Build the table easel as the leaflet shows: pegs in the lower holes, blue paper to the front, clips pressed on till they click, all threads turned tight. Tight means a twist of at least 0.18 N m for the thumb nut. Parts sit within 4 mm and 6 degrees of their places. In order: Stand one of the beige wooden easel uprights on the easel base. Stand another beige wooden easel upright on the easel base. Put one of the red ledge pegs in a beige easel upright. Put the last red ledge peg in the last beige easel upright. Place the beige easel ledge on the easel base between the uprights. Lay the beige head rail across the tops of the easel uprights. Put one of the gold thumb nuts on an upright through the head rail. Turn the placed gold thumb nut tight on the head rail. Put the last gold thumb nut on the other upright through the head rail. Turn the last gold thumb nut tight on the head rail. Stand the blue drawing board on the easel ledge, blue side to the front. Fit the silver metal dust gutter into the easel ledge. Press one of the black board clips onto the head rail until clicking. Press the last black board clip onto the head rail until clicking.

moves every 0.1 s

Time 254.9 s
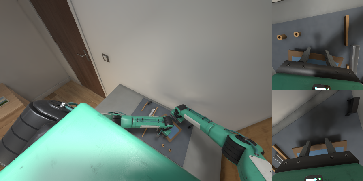C550 R586723342503600504563501423050e605614265 L553723312495600496437500578050e464646309 E532550

R487510500500487501500 L507508490501487499500
R489514500499490501500 L506512494501490498500
R491517499499493501500 L504515498501494498500
R493517498 L502515500501497499500
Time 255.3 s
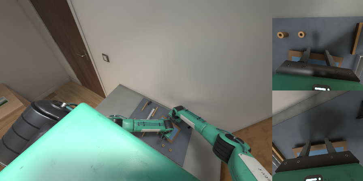C550 R583730343502600504573501431050e597618267 L554729309496600495428501569050e467648303 E532550

R495513497 L502511501
R496508497 L502506502
L502502502
hold
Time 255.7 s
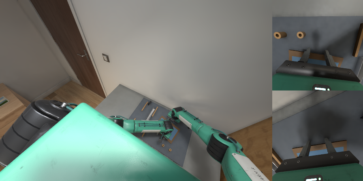C550 R584733344503600504573501432050e593620269 L555732309497600495427501569050e468648303 E532550

R496501497499499501500
hold
hold
R502500502500500501500 L496502497
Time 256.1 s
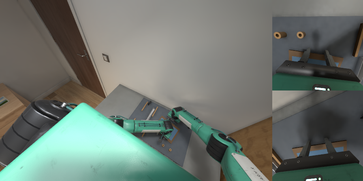C550 R584733344502600504573501432050e593620269 L555732309497600495427501569050e468648303 E532550

R506499507 L492502492
R508497508 L490499491
R505494504 L491496493
R504487501 L494489495
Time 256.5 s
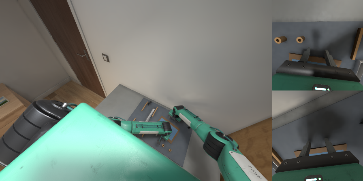C550 R586732346502600504573501432050e589619270 L552731306498600496427501569050e464650301 E532550

R505482500500501500500e517489500 L495483496500501500500
R506481498500504500500e518488500 L494483499500504500500
R507484496500508500500 L491485502500508501500
R511489493500512500500 L489489506500512501500
